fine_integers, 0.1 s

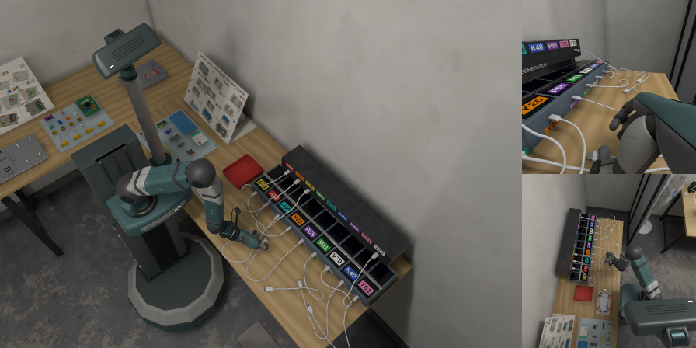R 413 336 45, 3 67 -74, 100 -4 0, 17, tips 17 24 107, 17 69 108, 7 44 74. Base. Camera 1067 -147 1703, -46 34 -82, 63 77 -3
41333,33639,4453,-18323,-17662,-7093,1698,1676,2448,10661,1690,6937,10787,654,4353,7382,0,0,0

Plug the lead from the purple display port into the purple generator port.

40311,32639,2942,-18297,-17635,-7078,1716,1668,2429,10660,1641,6937,10775,654,4364,7350,4,0,0
